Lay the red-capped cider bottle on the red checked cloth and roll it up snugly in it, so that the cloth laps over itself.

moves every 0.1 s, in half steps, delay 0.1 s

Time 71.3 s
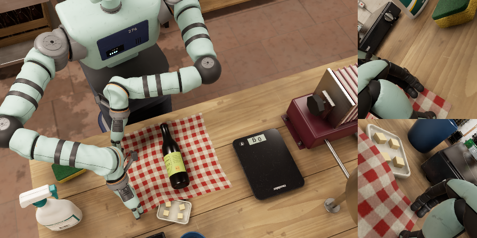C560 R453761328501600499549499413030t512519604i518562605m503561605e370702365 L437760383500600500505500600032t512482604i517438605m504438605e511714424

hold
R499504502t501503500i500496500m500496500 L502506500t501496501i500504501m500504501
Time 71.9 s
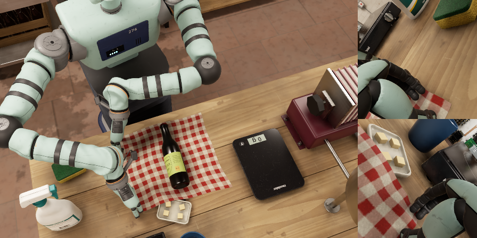C560 R453761329500600500549500413023t512522604i518558605m504557605e370701365 L437760381500600500505500600026t512481605i517442605m504443605e511714424

R496502509t501502500i500496500m500496500 L500504494t500498499m500505500
R496502509t501502500i500496500m500496500 L500504494i500506500m500506500
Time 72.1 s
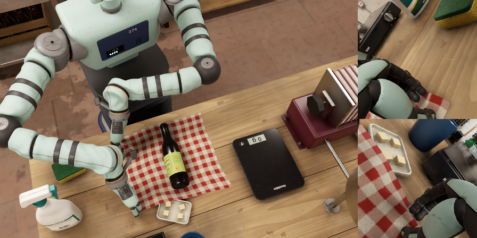C560 R453761330500600499549499413019t512524604i518556605m504555605e369701365 L437760381500600500505500600020t512478605i517445606m504446606e511714424

R496502509t500502501m500496501 L501504496i500506500m500505500
R496502509i500496501m500496501 L501504496i500506500m500505500
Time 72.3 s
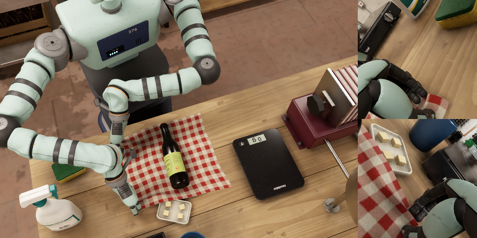C560 R452761330501600499549499413015t513526604i518554605m504553605e369701366 L437760380500600500505500600017t512479604i517449606m504449605e510715424

R496502509t500502500i500496500m500495500 L501504498i500506500m500505500
Rt500503500i500495500m500495500 L501504498i500506500m500505500
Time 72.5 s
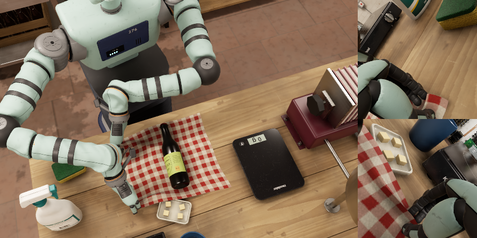C560 R452761331501600499549499413011t513528604i517552606m504550605e368701366 L437760379500600500505500600014t512479604i517453606m504452605e510715424

R498502507t500504500i500494500m500495500 Li500506499m500505500
Rm500495500 Li500506499m500505500
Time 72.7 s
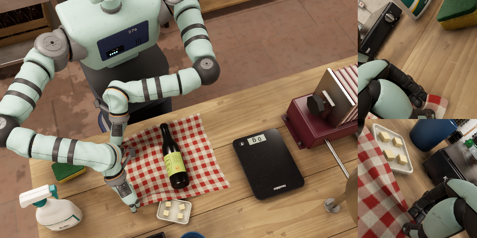C560 R452761331501600499549499413006t513529604i517549605m504547605e368701366 L437760378500600500505500600011t512479604i517456606m504455605e510715424

Rt500503500i500495500m500495500 Li500505498m500505500
Rt500504501i500494500m500495500 Lt500499500i500502499
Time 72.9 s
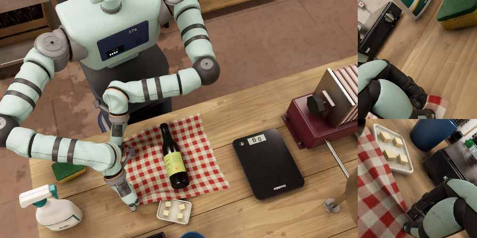C560 R452760332501600499549499413002t513531604i517546606m504544605e368701366 L437760378500600500505500600007t512479604i517460605m504459605e510715424

Rt500504500i500494499m500495500 L500502502t501492499i500502499m500500499
Rt500506500i500494499m500495500 Lt501486497i499505498m500502498
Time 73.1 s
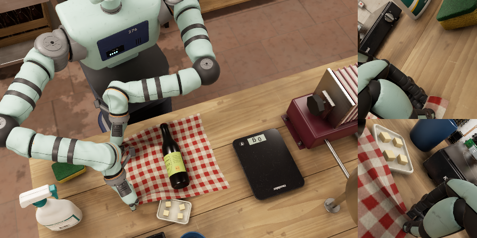C560 R452760332501600499549499413000t512531605i518545606m504542606e368701366 L437760378500600500505500600005t512478604i517461604m504461605e510715424

Rt500505499i500496499m500498499 Lt502482495i499508496m500503497
Rt501513496i499492497m500496497
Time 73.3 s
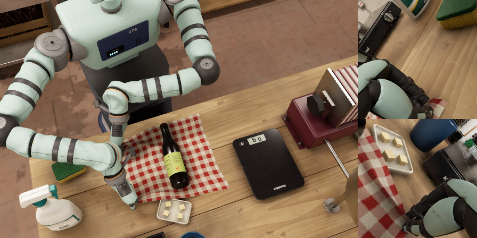C560 R452760332501600499549499413000t512531606i518544606m503541607e368701366 L437761379500600500505500600000t512474604i517462604m504461604e510715424

Rt502520493i499488495m501493496
Rt502522491i498485494m501492496 Lm501504499
R500504500i498486494 Lt502486496
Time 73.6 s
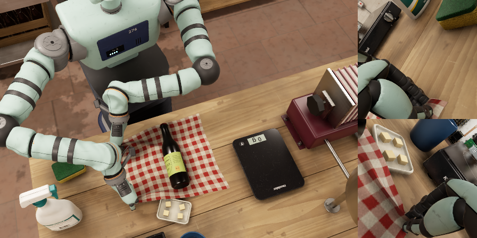C560 R452760332500600499549499413000t513532606i518543606m503541606e368701366 L437761379500600500505500600000t512473603i516462604m503460604e510715424

Li500509496
R500502502 L502500501t502485495m500504498
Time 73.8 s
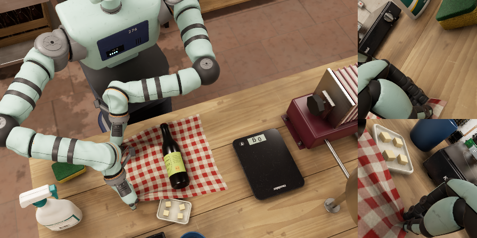C560 R452760332500600499549499413000t512532605i519541605m505541606e368701366 L437761379500600500505500600000t512473604i516462604m504461604e510715424

R505496503 L507494502m500505498
R510488506t504522492 L512486505
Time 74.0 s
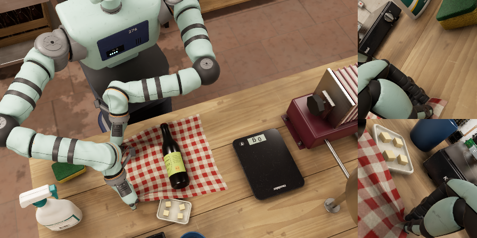C560 R452760332500600499549499413000t511532605i516541605m505541606e368701366 L437761379500600500505500600000t513473604i518462604m504461604e510715424

R517476508 L518474508
R522464513 L523464511
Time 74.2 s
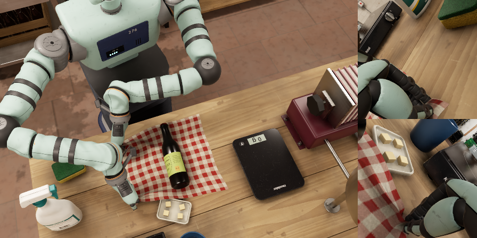C560 R453760332500600500549500413000t510531605i516540605m505541606e369700366 L438760379500600500505500600000t513473604i518462604m504461605e511714424

R528456514 L526458514i498509496
R530454513 L529458515
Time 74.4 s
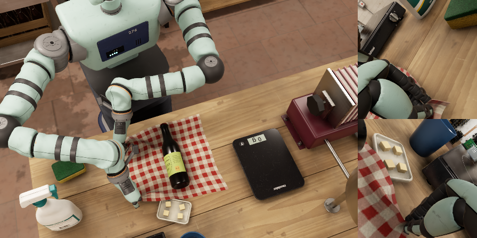C560 R455756333500600500549500413000t510531606i516540605m505541606e370699365 L441756379500600500505500600000t513473604i518462604m504462605e514712425

R519470510 L519472510t501484495
Li500510495
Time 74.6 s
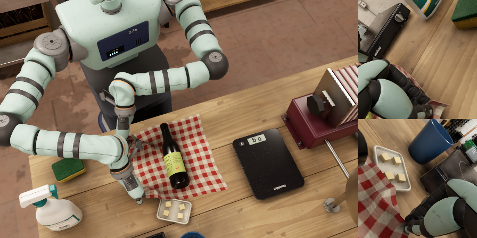C560 R458751334500600499549499413000t510531606i516540605m505541606e373696365 L444752381500600500505500600000t512473604i516462604m504462605e517709426

hold
L500498502m500505497
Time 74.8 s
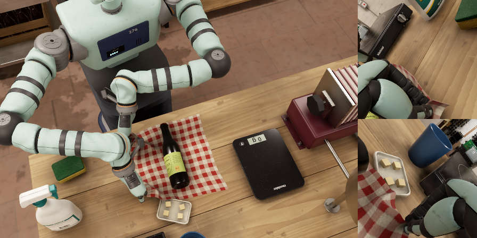C560 R459750334500600500549500413000t510531606i516540605m505541606e374696365 L445751381500600500505500600000t512473604i516462604m504462605e518708426

hold
hold
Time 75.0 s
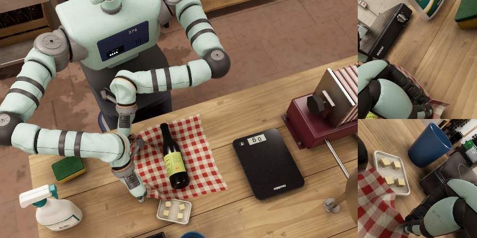C560 R459750334500600500549500413000t510531606i516540605m505541606e373696365 L445751381500600500505500600000t513473604i517462604m504462605e518708426

hold
R528480512499500502500 L526478512497500505500
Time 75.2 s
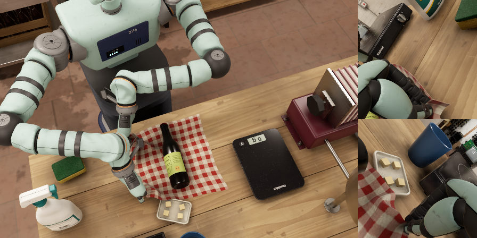C560 R459750334500600500549499413000t510531606i516540605m505541606e373696365 L445751381500600500505500600000t513473604i517462604m503462605e518708426

R554464519497500505500 L553458522496500509500
R566458523498500507500 L567452528496500509500
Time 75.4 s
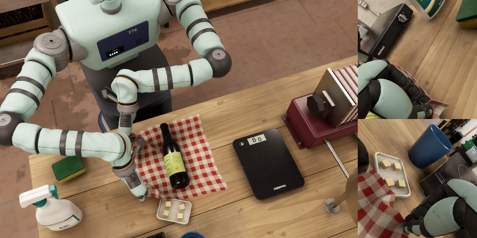C560 R461749335500600499549499413000t510531606i516540605m505541606e376695365 L447749382499600499505501600000t513473604i517462604m503462605e521707427

R564458525498500509500 L567456528497500511500
R564464525497500511500 L567466528496500517500
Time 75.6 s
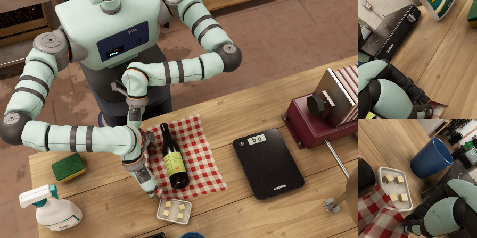C560 R468745337497600498549500413000t510531606i516540605m505541606e383692364 L454744385495600497505503600000t513473604i517462604m503462605e529706431

R568472524495500514500 L571478529493500522500
R570482524492500517500 L574488531490500527500t502484495e586554588
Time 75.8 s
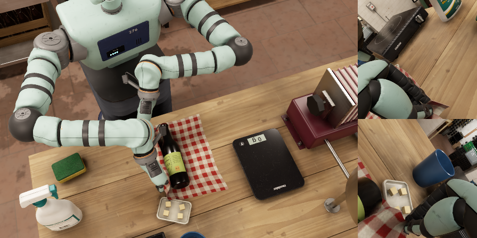C560 R475741340493600498549501413000t510531606i516540605m505541606e392689365 L461740387488599496505505600000t513473604i517462604m503462605e538706438

R572488525490500519500 L576494532489500530500e579562602
R570496526493500520500 L576504530490500527500
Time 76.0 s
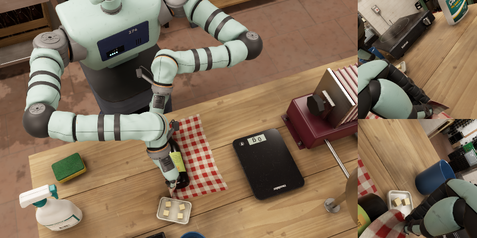C560 R483739342487599495548502413000t510531606i516540605m505541606e402687367 L469739391478597492504509599000t513473604i517462604m503462605e547711447

R564502525493500520500 L568512526492500525500
R555510521492500517500 L555520521493500522500
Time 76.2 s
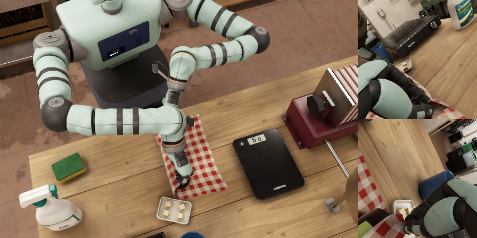C560 R491739344478597492548504412000t510531606i516540605m505541606e414685371 L478739394468594488503514599000t513473604i517461604m503462605e555717459

R546514517493500514500 L543526516494500518500
R532520513495500512500 L528534512496500516500
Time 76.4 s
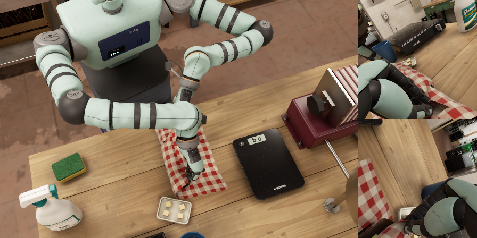C560 R497740347471595490548505412000t510531606i516540605m505541606e423686375 L484741396459590485502517599000t513473604i517461604m503461605e559722470

R521524509495500512500 L512536507497500511500
R512522507496500509500 L505528503498500507500
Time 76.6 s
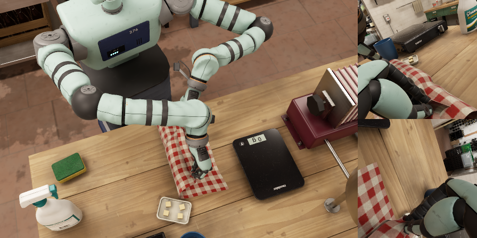C560 R501742348467593488547506412000t510531606i516540605m505541606e430687379 L488745398454587484501519598000t513473604i517461604m503462605e560726478

R505518503497500505500e527512516 L502520501498498507500
R500508502 L500510502
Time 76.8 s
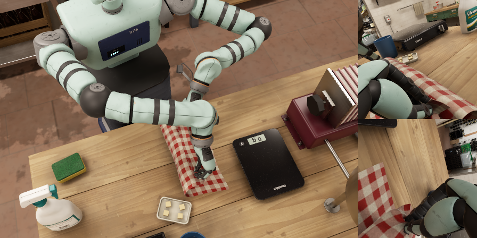C560 R503745349463592487547506412000t510531606i516540605m505541606e434689381 L488749398451586483500520598000t513473604i517461604m503462605e560730481

R499502502500498500500 L496502501500500500500
hold
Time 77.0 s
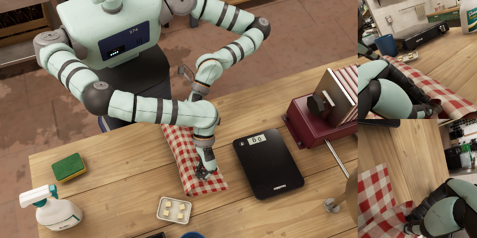C560 R504746349462591486547506412000t510531606i516540605m505541606e436689383 L489750398450584482499521598000t513473604i517461604m503462605e560731482

hold
hold
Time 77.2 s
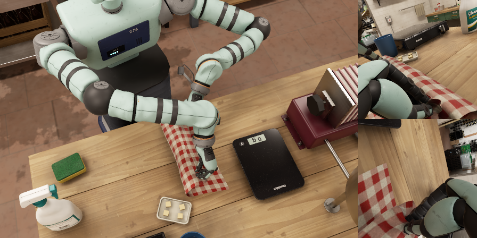C560 R504746349462591486548506412000t510531606i516540605m505541606e436689383 L489750398450585482499521598000t513473604i517461604m503461605e560731482

hold
Lm501505497
Rt504516494i501495497m499497497 Lt501489497i500505498m501500499
Rt503503498i502508502m499507499 Lt501497499i501492501m500491500
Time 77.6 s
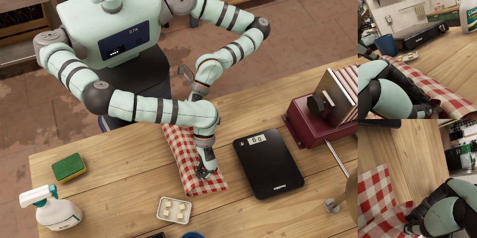C560 R504746349462591486548506412000t510531606i516540605m505541606e436689383 L489750398450585482499521598000t513473604i517461604m503461605e560731482

Rt503494499i502511500m499513500 Lt500503500i500486501m500484501
Rt503492499i501513500m500513500 Lt500505501i500483501m500486500
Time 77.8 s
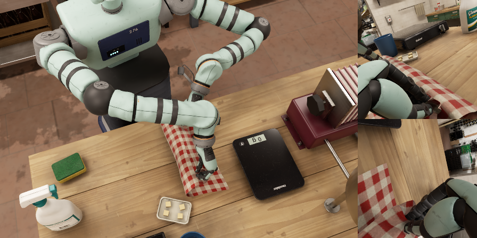C560 R504746349462591486548506412000t511532605i517544606m504545605e436689383 L489750398450585482499520598001t513471604i518458605m504456605e560731482

Rt501490500i500510499m500509500 Li500488500
Rt500495500i500505500m500503500 Li500495500m500497500
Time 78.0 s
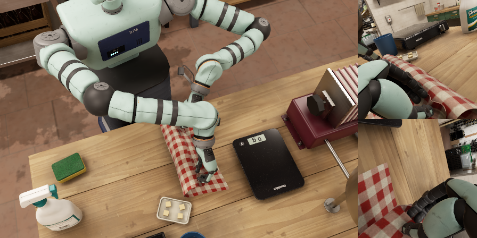C560 R504747349462591486548506412013t513527604i518552605m504553606e436689383 L489750398450585482499520598015t513475604i518447605m504447605e560731482

Lt500501500
R496494501 L499496502
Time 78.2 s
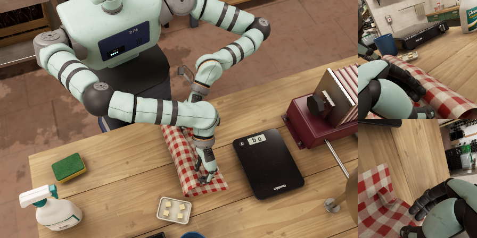C560 R504746349462591486548506412019t513524604i518555605m504555605e435689382 L489750398450585482499520598019t513476605i518445605m504445605e560731482

R500486502 L500492502
R501474504t500501500 L500486502
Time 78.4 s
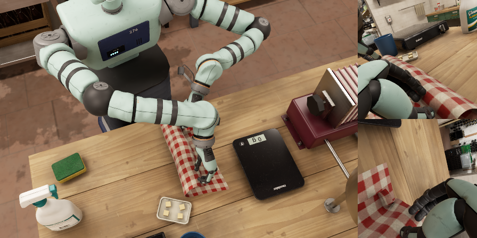C560 R504746349462591486547506412019t513523604i518555605m504555606e435689382 L489750398450585482499521598019t513476605i518445605m504445605e560731482

R494466510501492496500 L500480502
R485464516501484489500 L503476503
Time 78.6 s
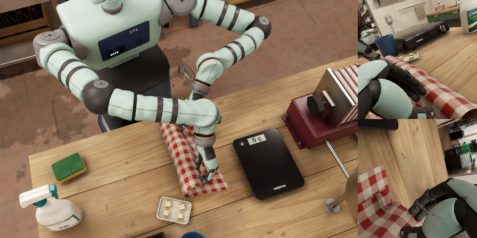C560 R504743350462592486548506413018t513524604i518555605m504555606e436688383 L489749398450585482499520598019t513476604i518445605m504445605e560730482

R474472519502478483500 L505472505501500498500
R465482517501472481500 L507470504503500495500
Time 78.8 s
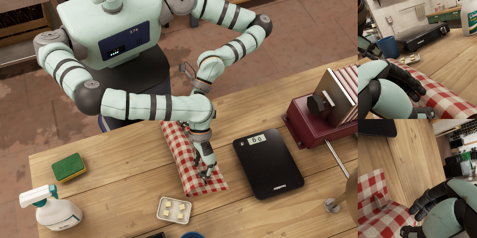C560 R503740351468593483555504416018t513524604i518555605m504555606e431684380 L490746398450585482499520598019t513476604i518445605m504445605e561728483

R461486518501470481500 L512468505504498491500
R462488520503472481500 L517468508505496486500
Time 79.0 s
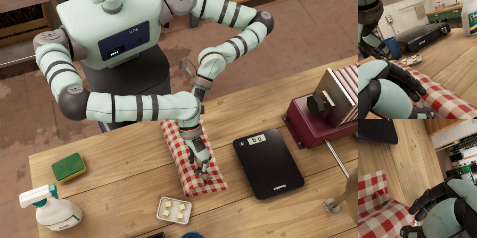C560 R499738353477595480564499423018t513524604i518555605m504555606e422682376 L491743399452586483500519598019t513476604i518445605m504445605e562725483

R462488520503472481500 L519466510506496484500
R461490518501470481500 L521464509508496483500
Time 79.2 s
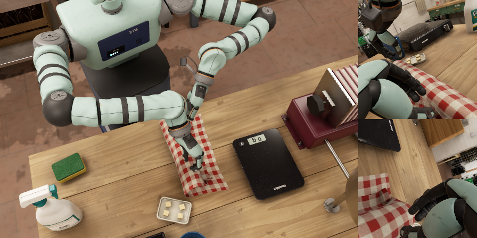C560 R496737355487597479572495431018t513524604i518555605m504555606e413682371 L494740400458589484499517599019t513476604i518445605m504445605e563720483

R461496510501470481500 L521462509508496483500
R460502504503472481500 L521460511508496482500
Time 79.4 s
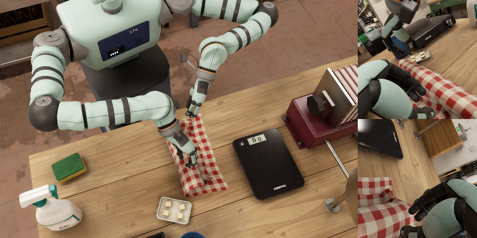C560 R492736357497598478579489439018t513524604i518555605m504555606e404683368 L497736401463592486498514599019t513476604i518445605m504445605e564714482

R457504501503472481500 L523462511508496482500
R456506499501470481500 L523464509508496482500
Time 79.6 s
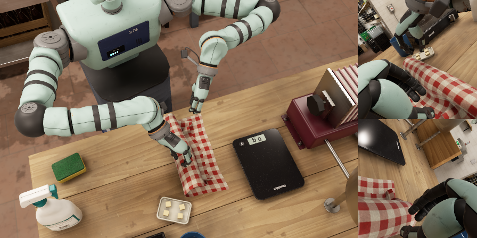C560 R488737357506598480584484448018t513524604i518555605m504555606e395686366 L500732402470595488498511599019t513476604i518445605m504445605e564709482

R458506498501470481500 L523462509508496482500
R458506498504472483500 L523462511508496482500
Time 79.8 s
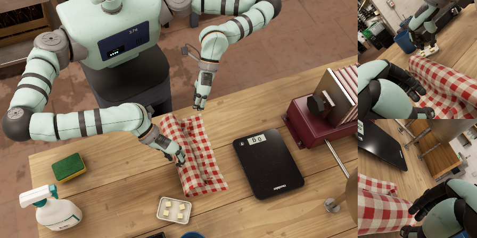C560 R484738357516597481588478458018t513524604i518555605m504555606e385690365 L503728403477597491497509600019t513476604i518445605m504445605e564704482

R458508498504472483500 L523462511508496482500
R460508498501470481500 L521464511508496482500
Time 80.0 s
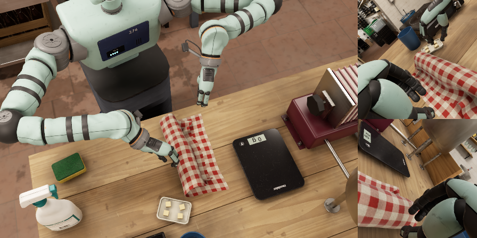C560 R479739356524596484590472467018t513524604i518555605m504555606e376693365 L506724404484598493496506600019t513476604i518445605m504445605e563699482

R461508500501470481500 L521466509506496482500
R461508502501472481500 L519468510506496484500
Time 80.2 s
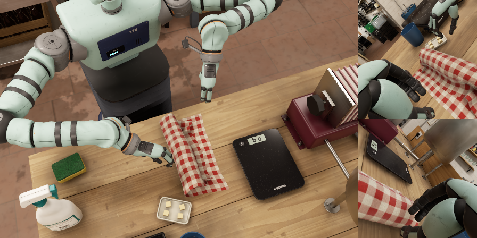C560 R475740356532594488591466478018t513524604i518555605m504555606e368696366 L508721405491599496494504600019t513476604i518445605m504445605e563695482

R471508507502474485500e479464514 L514478507506496490500
R482502501501484487500e505426513 L507486504502498493500e500496494
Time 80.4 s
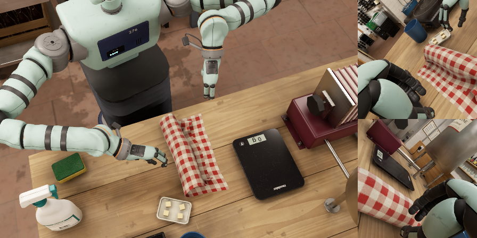C560 R471741357540592493591460488018t513524604i518555605m504555606e362696368 L511718406496600498493501600019t513476604i518445605m504445605e562691482

R492500494501492487500 L507488504501500496500
R485500498502488491500e554390519 L508488506501500496500
